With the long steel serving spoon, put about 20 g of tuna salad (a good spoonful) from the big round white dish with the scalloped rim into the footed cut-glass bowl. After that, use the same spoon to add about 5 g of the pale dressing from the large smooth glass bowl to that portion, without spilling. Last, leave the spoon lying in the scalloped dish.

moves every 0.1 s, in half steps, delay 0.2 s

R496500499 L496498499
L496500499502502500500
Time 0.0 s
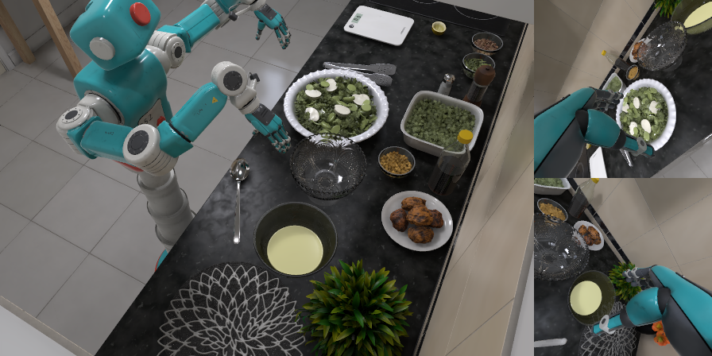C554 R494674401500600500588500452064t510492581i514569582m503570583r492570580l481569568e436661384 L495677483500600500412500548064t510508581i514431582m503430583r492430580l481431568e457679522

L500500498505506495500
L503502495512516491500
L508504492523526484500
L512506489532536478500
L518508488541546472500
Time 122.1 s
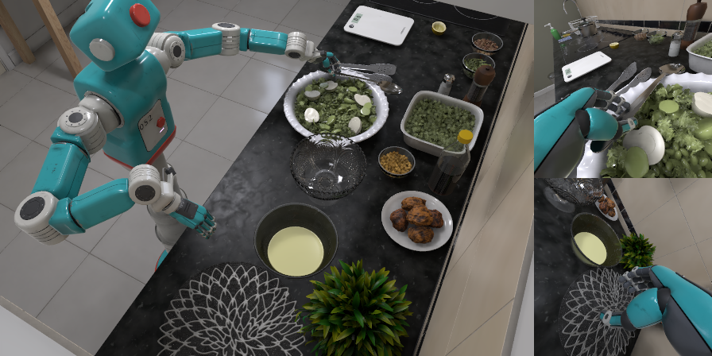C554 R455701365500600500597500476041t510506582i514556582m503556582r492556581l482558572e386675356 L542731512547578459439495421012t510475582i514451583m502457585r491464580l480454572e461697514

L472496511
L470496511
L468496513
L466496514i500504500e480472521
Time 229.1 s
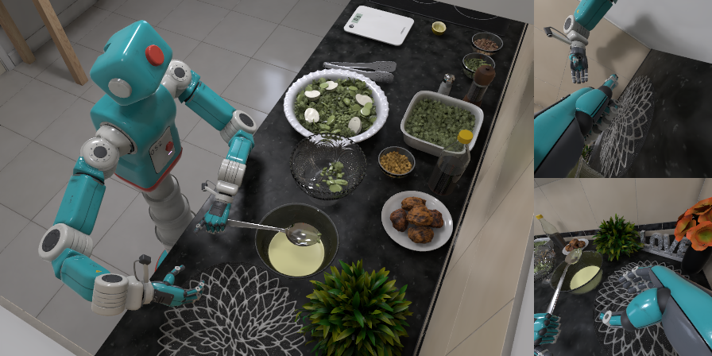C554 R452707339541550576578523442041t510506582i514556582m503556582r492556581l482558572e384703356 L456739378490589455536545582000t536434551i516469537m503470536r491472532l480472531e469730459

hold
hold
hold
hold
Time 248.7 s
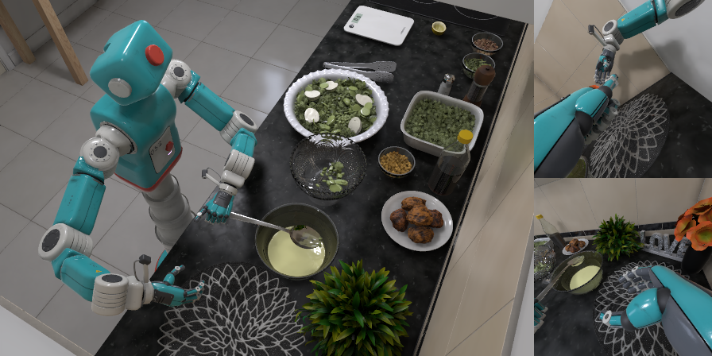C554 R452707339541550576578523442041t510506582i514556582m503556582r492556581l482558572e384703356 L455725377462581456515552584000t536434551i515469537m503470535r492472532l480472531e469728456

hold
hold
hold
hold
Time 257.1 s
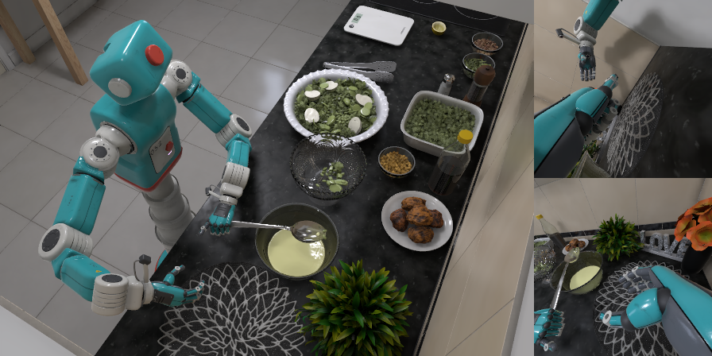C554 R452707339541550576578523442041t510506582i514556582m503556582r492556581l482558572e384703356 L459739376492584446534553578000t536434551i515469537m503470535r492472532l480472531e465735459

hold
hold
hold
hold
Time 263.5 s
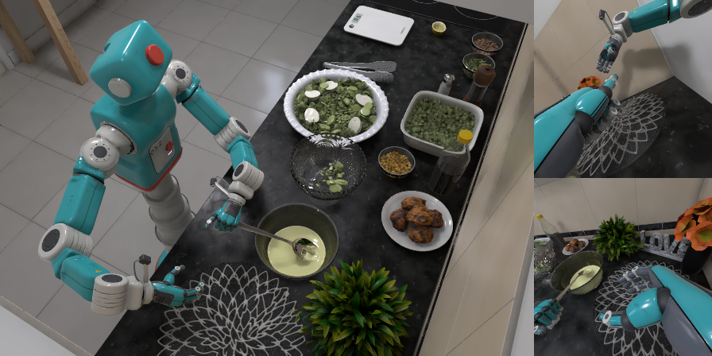C554 R452707339541550576578523442041t510506582i514556582m503556582r492556581l482558572e384703356 L458733376449573454504555583000t536434551i515469537m503470535r492472532l480472531e464734456

hold
hold
L501506504498500490500
L501540504491500451500
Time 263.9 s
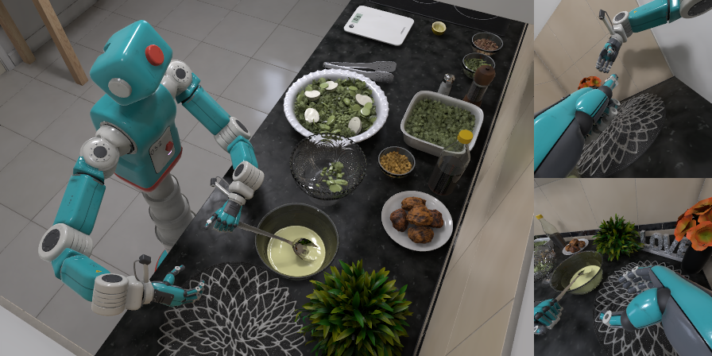C554 R452707339541550576578523442041t510506582i514556582m503556582r492556581l482558572e384703356 L458733376449573454504555583000t536434551i515469537m503470535r492472532l480472531e464734456

L501572504482500414500
L505558503483500418500
L511522502489500445500
L504490501
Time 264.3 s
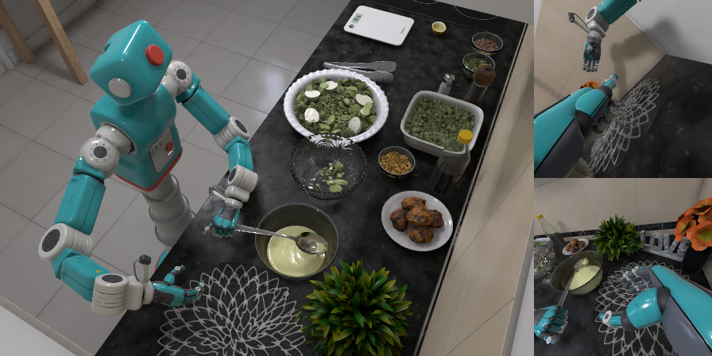C554 R452707339541550576578523442041t510506582i514556582m503556582r492556581l482558572e384703356 L459743376480583448526556579000t536434551i515469537m503470535r492472532l480472531e464736458

L495472503499500496500
L489474505
L487486505
hold
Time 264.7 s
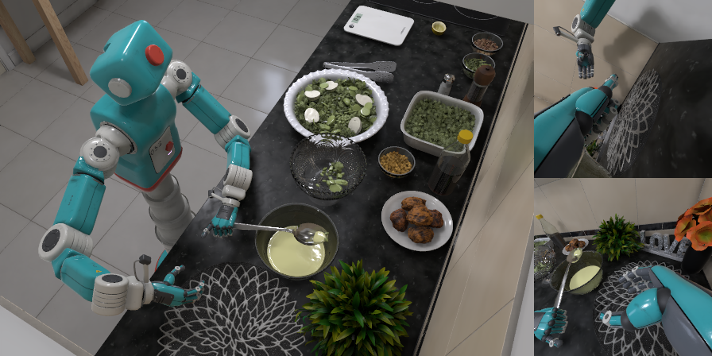C554 R452707339541550576578523442041t510506582i514556582m503556582r492556581l482558572e384703356 L460741376493584445534553577000t536434551i515469537m503470535r492472532l480472531e464736459

L495496505500500500500
hold
hold
hold
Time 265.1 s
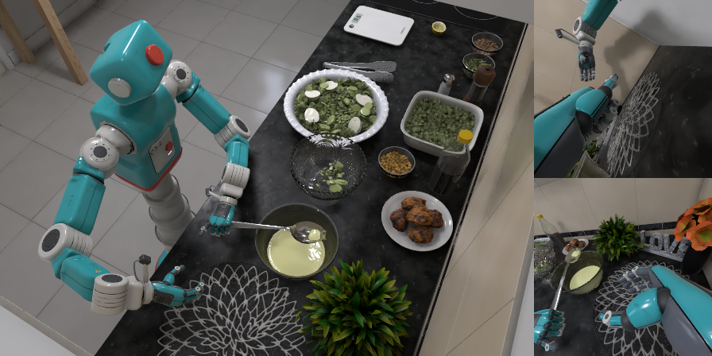C554 R452707339541550576578523442041t510506582i514556582m503556582r492556581l482558572e384703356 L459740376492584446534553577000t536434551i515469537m503470535r492472532l480472531e464736459

hold
hold
hold
hold
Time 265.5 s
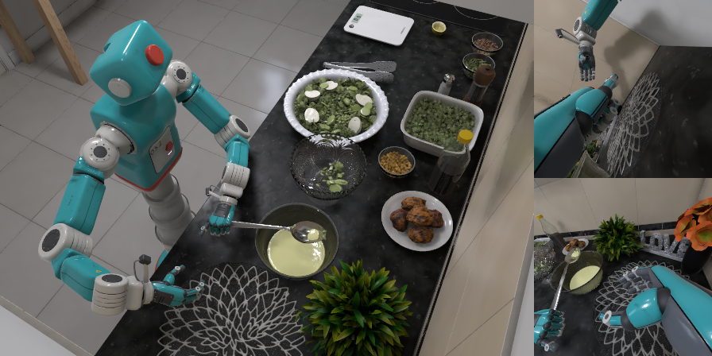C554 R452707339541550576578523442041t510506582i514556582m503556582r492556581l482558572e384703356 L459740376492584446534553577000t536434551i515469537m503470535r492472532l480472531e464736459

hold
hold
hold
hold
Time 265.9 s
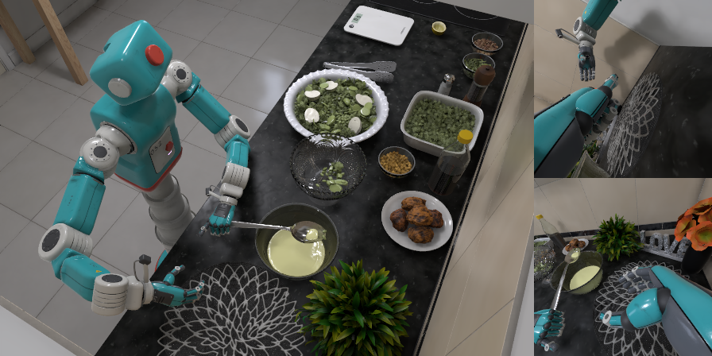C554 R452707339541550576578523442041t510506582i514556582m503556582r492556581l482558572e384703356 L459740376492584446534553577000t536434551i515469537m503470535r492472532l480472531e464736459

hold
hold
hold
hold
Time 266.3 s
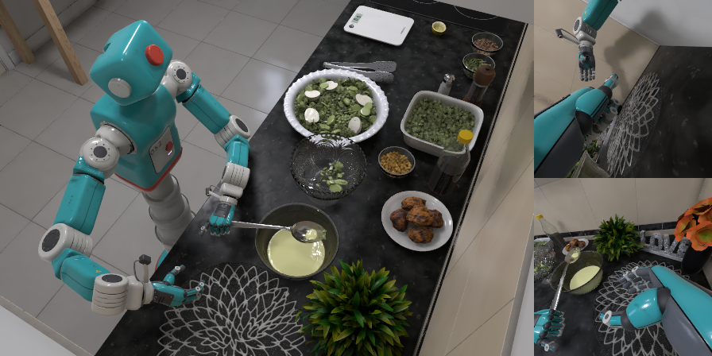C554 R452707339541550576578523442041t510506582i514556582m503556582r492556581l482558572e384703356 L459740376492584446534553577000t536434551i515469537m503470535r492472532l480472531e464736459

hold
hold
hold
hold
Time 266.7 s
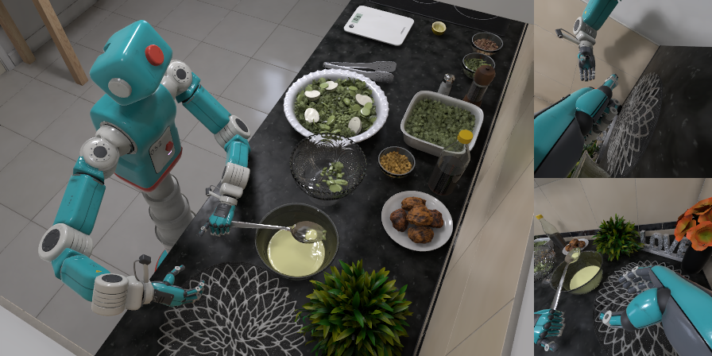C554 R452707339541550576578523442041t510506582i514556582m503556582r492556581l482558572e384703356 L459740376492584446534553577000t536434551i515469537m503470535r492472532l480472531e464736459

hold
hold
hold
hold
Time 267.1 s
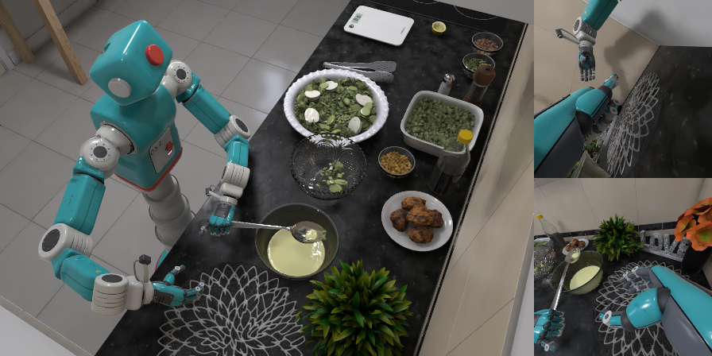C554 R452707339541550576578523442041t510506582i514556582m503556582r492556581l482558572e384703356 L459740376492584446534553577000t536434551i515469537m503470535r492472532l480472531e464736459

hold
hold
hold
hold
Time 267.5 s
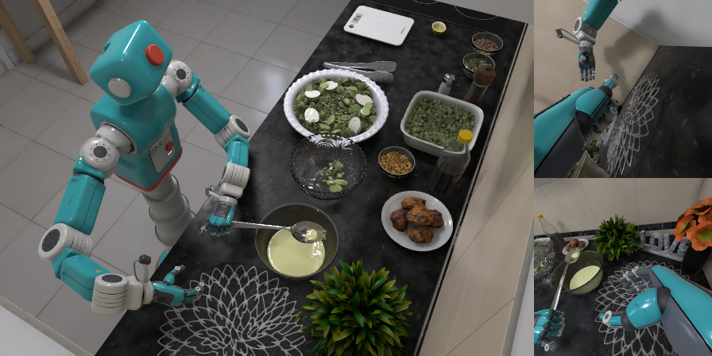C554 R452707339541550576578523442041t510506582i514556582m503556582r492556581l482558572e384703356 L459740376492584446534553577000t536434551i515469537m503470535r492472532l480472531e464736459

hold
hold
hold
hold
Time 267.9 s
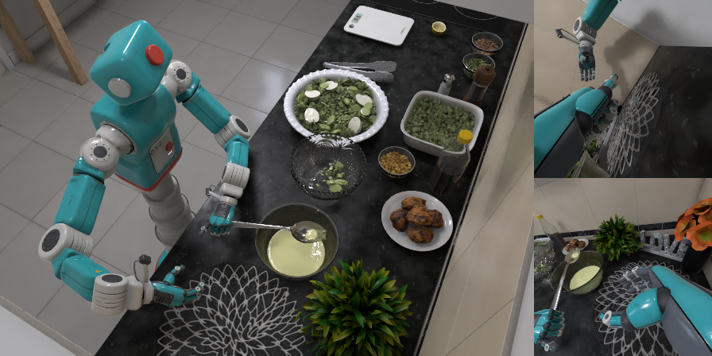C554 R452707339541550576578523442041t510506582i514556582m503556582r492556581l482558572e384703356 L459740376492584446534553577000t536434551i515469537m503470535r492472532l480472531e464736459

hold
hold
hold
hold
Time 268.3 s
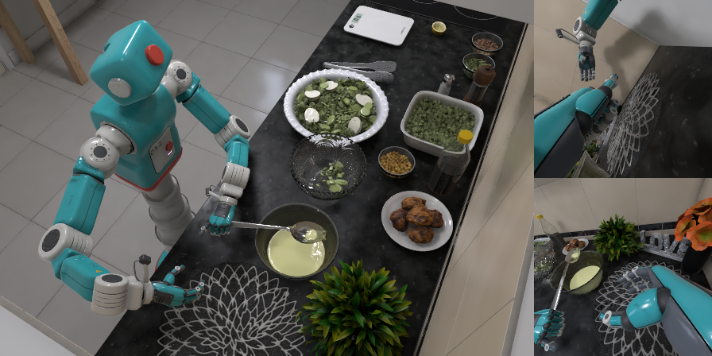C554 R452707339541550576578523442041t510506582i514556582m503556582r492556581l482558572e384703356 L459740376492584446534553577000t536434551i515469537m503470535r492472532l480472531e464736459

hold
hold
hold
hold
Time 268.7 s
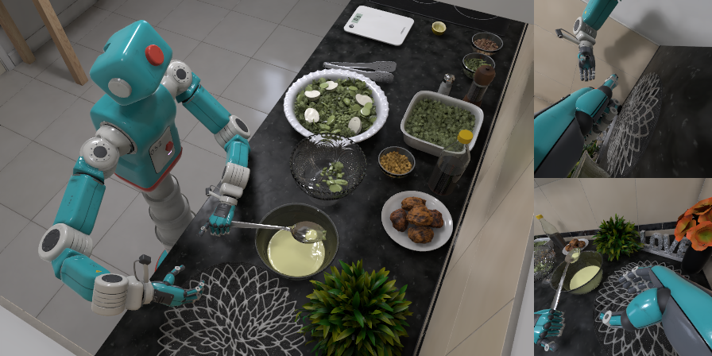C554 R452707339541550576578523442041t510506582i514556582m503556582r492556581l482558572e384703356 L459740376492584446534553577000t536434551i515469537m503470535r492472532l480472531e464736459

hold
hold
hold
hold
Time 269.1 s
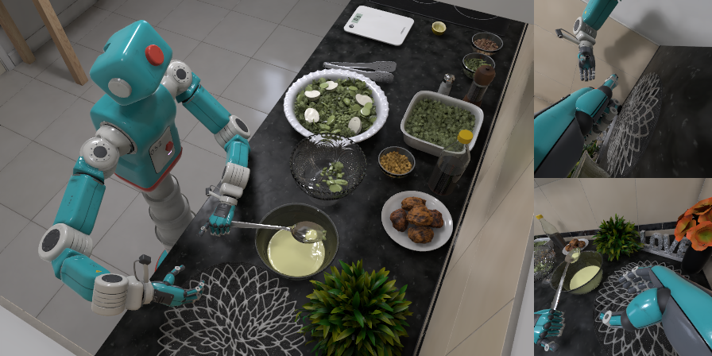C554 R452707339541550576578523442041t510506582i514556582m503556582r492556581l482558572e384703356 L459740376492584446534553577000t536434551i515469537m503470535r492472532l480472531e464736459

hold
hold
hold
hold
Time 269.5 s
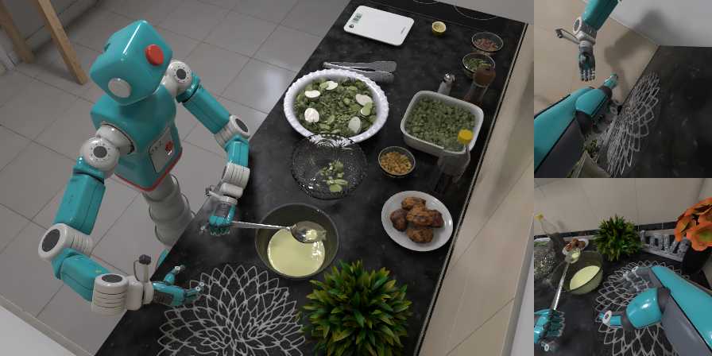C554 R452707339541550576578523442041t510506582i514556582m503556582r492556581l482558572e384703356 L459740376492584446534553577000t536434551i515469537m503470535r492472532l480472531e464736459

hold
hold
hold
hold
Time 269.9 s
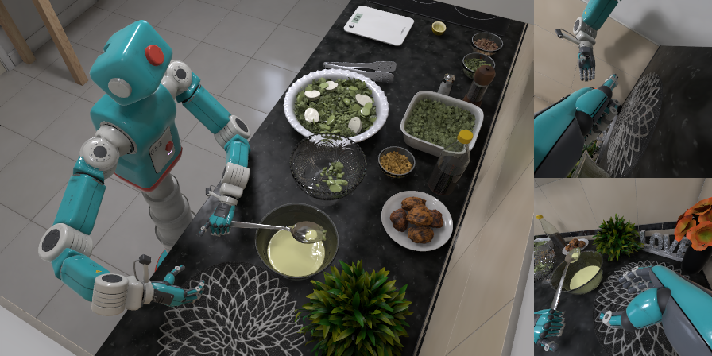C554 R452707339541550576578523442041t510506582i514556582m503556582r492556581l482558572e384703356 L459740376492584446534553577000t536434551i515469537m503470535r492472532l480472531e464736459

hold
hold
hold
hold
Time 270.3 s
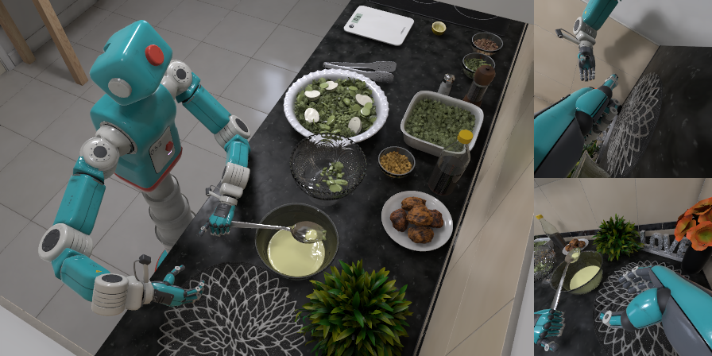C554 R452707339541550576578523442041t510506582i514556582m503556582r492556581l482558572e384703356 L459740376492584446534553577000t536434551i515469537m503470535r492472532l480472531e464736459

hold
hold
hold
hold
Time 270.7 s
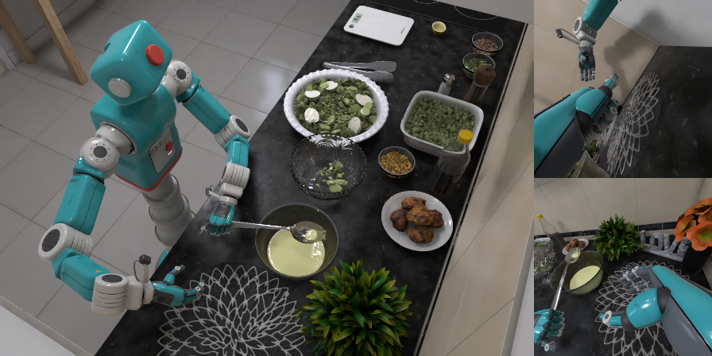C554 R452707339541550576578523442041t510506582i514556582m503556582r492556581l482558572e384703356 L459740376492584446534553577000t536434551i515469537m503470535r492472532l480472531e464736459

hold
hold
hold
hold
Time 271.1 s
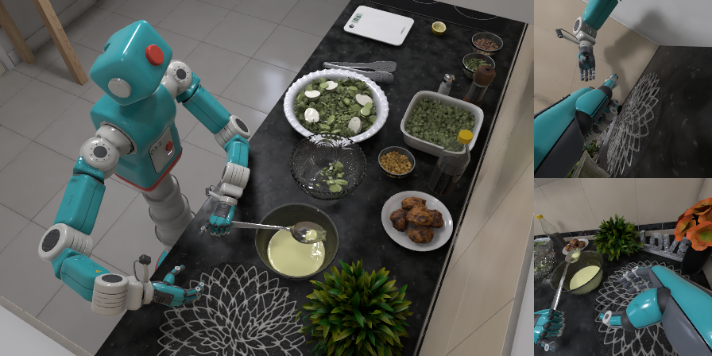C554 R452707339541550576578523442041t510506582i514556582m503556582r492556581l482558572e384703356 L459740376492584446534553577000t536434551i515469537m503470535r492472532l480472531e464736459

hold
hold
hold
hold
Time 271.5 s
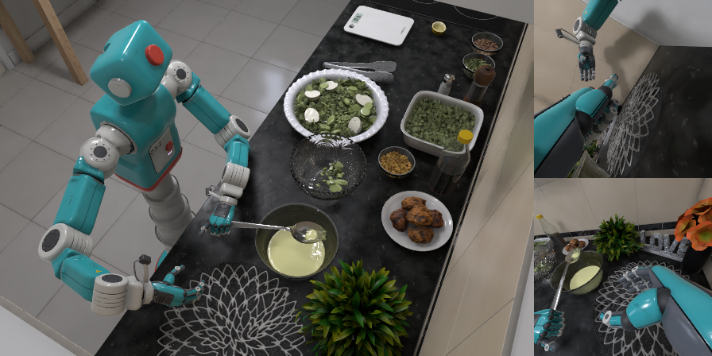C554 R452707339541550576578523442041t510506582i514556582m503556582r492556581l482558572e384703356 L459740376492584446534553577000t536434551i515469537m503470535r492472532l480472531e464736459

hold
hold
hold
hold
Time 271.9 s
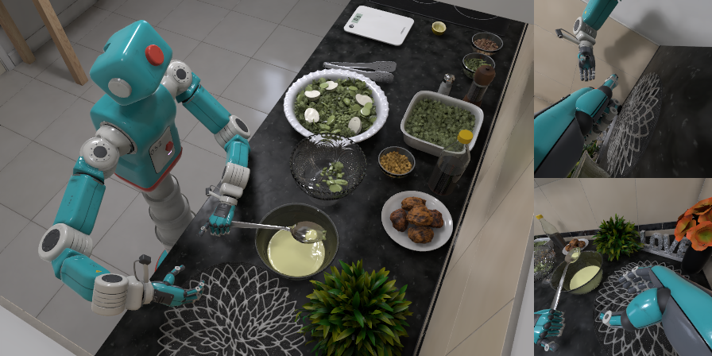C554 R452707339541550576578523442041t510506582i514556582m503556582r492556581l482558572e384703356 L459740376492584446534553577000t536434551i515469537m503470535r492472532l480472531e464736459

hold
hold
hold
hold
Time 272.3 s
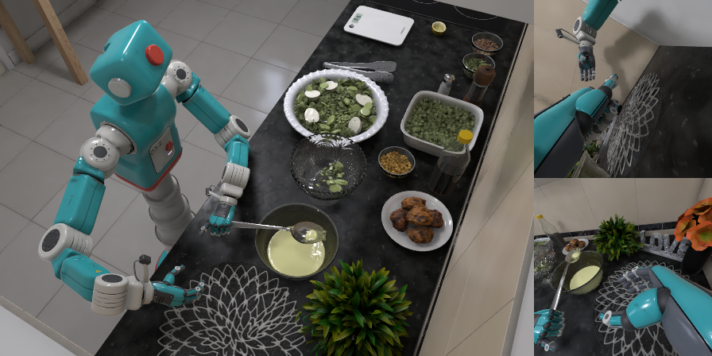C554 R452707339541550576578523442041t510506582i514556582m503556582r492556581l482558572e384703356 L459740376492584446534553577000t536434551i515469537m503470535r492472532l480472531e464736459

hold
hold
hold
hold
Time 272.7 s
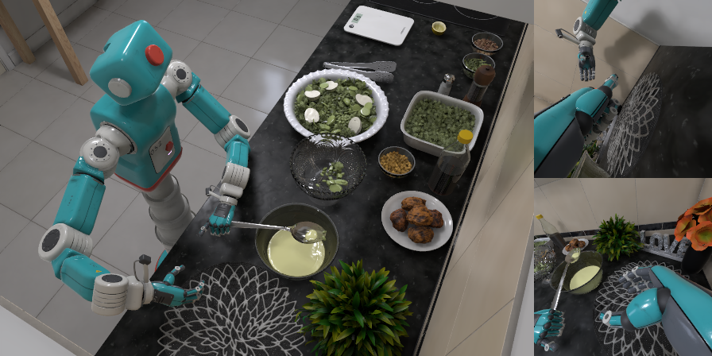C554 R452707339541550576578523442041t510506582i514556582m503556582r492556581l482558572e384703356 L459740376492584446534553577000t536434551i515469537m503470535r492472532l480472531e464736459

hold
hold
hold
hold
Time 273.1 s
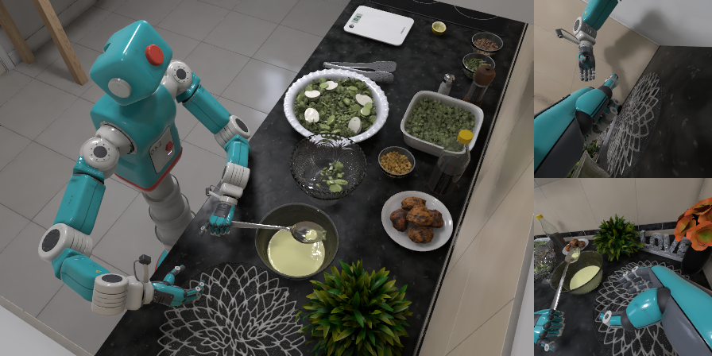C554 R452707339541550576578523442041t510506582i514556582m503556582r492556581l482558572e384703356 L459740376492584446534553577000t536434551i515469537m503470535r492472532l480472531e464736459

hold
hold
hold
hold
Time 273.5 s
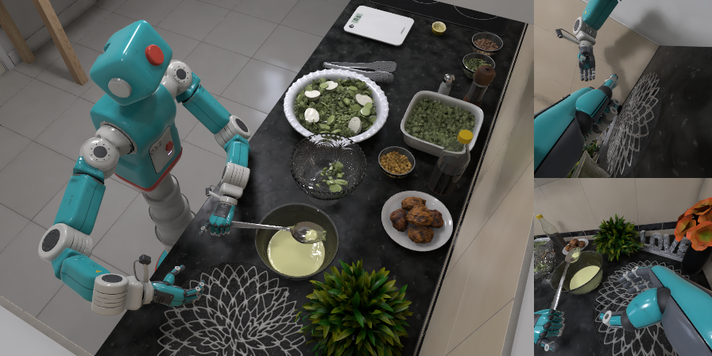C554 R452707339541550576578523442041t510506582i514556582m503556582r492556581l482558572e384703356 L459740376492584446534553577000t536434551i515469537m503470535r492472532l480472531e464736459

hold
hold
hold
hold
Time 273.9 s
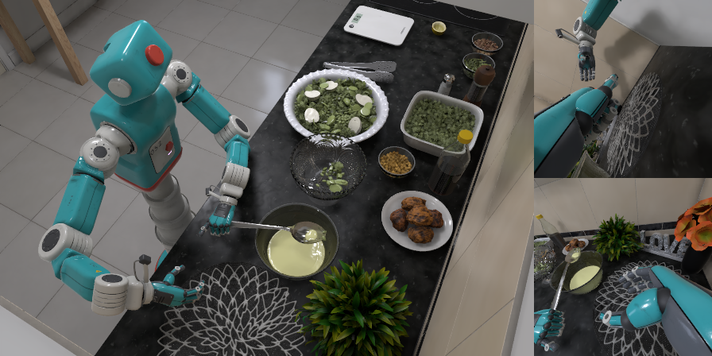C554 R452707339541550576578523442041t510506582i514556582m503556582r492556581l482558572e384703356 L459740376492584446534553577000t536434551i515469537m503470535r492472532l480472531e464736459

hold
hold
hold
hold
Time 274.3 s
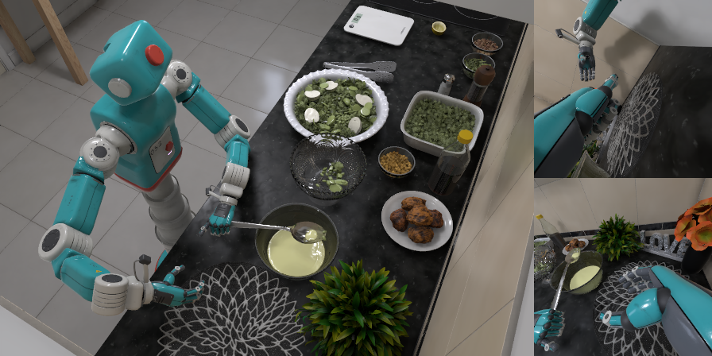C554 R452707339541550576578523442041t510506582i514556582m503556582r492556581l482558572e384703356 L459740376492584446534553577000t536434551i515469537m503470535r492472532l480472531e464736459

hold
hold
hold
hold
